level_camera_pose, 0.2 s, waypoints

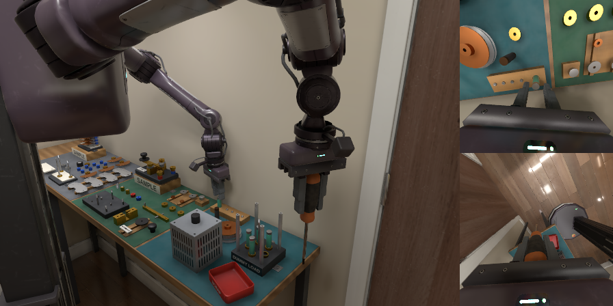R 143 313 549, 0 100 0, -94 0 -34, 29. L -48 577 1091, 7 100 4, -55 0 84, 30. Base. Camera 647, 0 36 93, 100 1 0
R536578387500600500406500466029 L488644523507600504445500584030 B500500500

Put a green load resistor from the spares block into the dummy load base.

R536578387500600500406500466000 L488647523507600504446500584030
